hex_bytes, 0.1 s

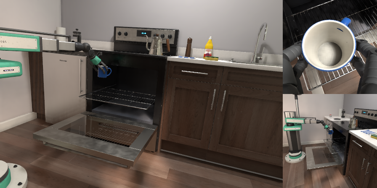R -320 203 1560, 43 74 51, 76 0 -65, 67, tips 19 -43 146, 18 40 146, -18 40 147, -18 -41 146. Camera 951, 2 24 97, 100 -8 0

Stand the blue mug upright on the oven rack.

7A57FD85C80080080094C800800800800800800800800800800800800
